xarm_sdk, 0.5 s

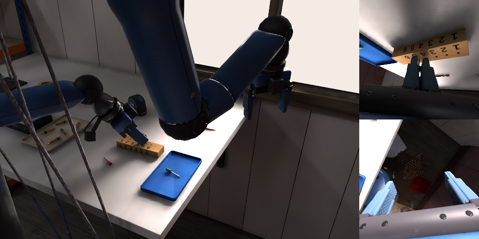R 472 -405 145, 12 -2 -99, 55 -83 8, 94. L 370 -76 43, 40 -42 -81, 71 70 -1, 9. Camera -353 -436 569, 82 28 -50, 32 -95 1
right.set_servo_cartesian([472.0, -405.3, 145.4, 175.2, -5.0, 34.2])
right.set_gripper_position(850)
left.set_servo_cartesian([370.3, -75.6, 43.1, -179.0, 35.9, 135.2])
left.set_gripper_position(79)

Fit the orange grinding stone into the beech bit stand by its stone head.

right.set_servo_cartesian([472.2, -405.4, 145.3, 175.2, -5.0, 34.2])
left.set_servo_cartesian([370.3, -75.5, 41.8, -179.0, 35.8, 135.2])
left.set_gripper_position(232)
